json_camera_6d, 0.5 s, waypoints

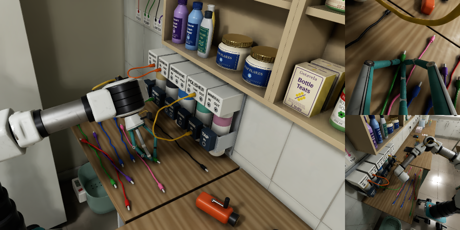R -87 181 1135, 42 90 9, -75 40 -52, 4, tips 0 -14 197, 7 5 196, 1 3 193. Base. Camera 780, 8 -84 -54
{"arm": {"position": [-0.087, 0.181, 1.135], "rotation": [0.506, -0.147, -0.850, -0.753, 0.405, -0.518], "gripper": 0.004, "thumb": [0.000, -0.014, 0.197], "index": [0.007, 0.005, 0.196], "middle": [0.001, 0.003, 0.193]}, "base": [0.000, 0.000, 0.000]}

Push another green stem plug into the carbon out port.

{"arm": {"position": [-0.086, 0.181, 1.134], "rotation": [0.513, -0.148, -0.845, -0.753, 0.394, -0.526], "gripper": 0.000, "thumb": [0.000, -0.009, 0.196], "index": [0.003, 0.002, 0.194], "middle": [-0.004, 0.002, 0.194]}, "base": [0.000, 0.000, 0.000]}
